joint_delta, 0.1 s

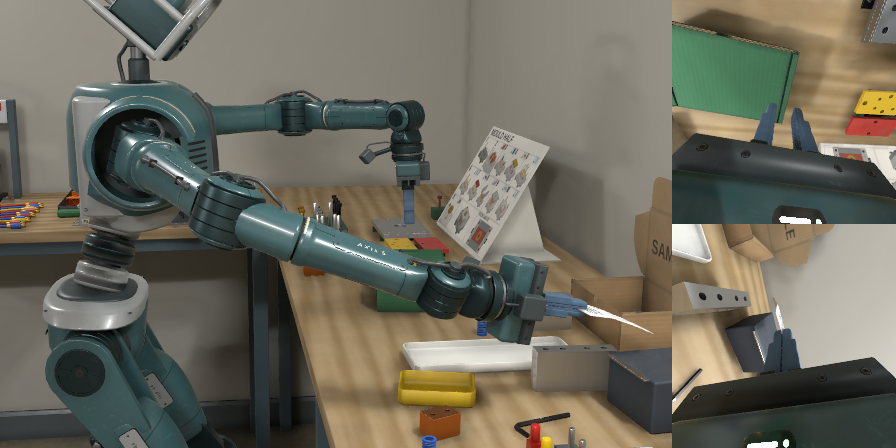R joints 75 66 -95 61 24 19 155, 665 -504 998, 95 22 -21, 21 4 98, 0. L joints 90 31 -87 79 87 -91 40, 552 158 991, 5 -1 -100, 15 99 0, 22. Torso joints 407. Base. Camera 207 -1697 1386, 10 97 -21, 99 -10 0

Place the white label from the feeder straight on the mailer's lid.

R515518483586475503504500 L500498500496498499511500 B500500500
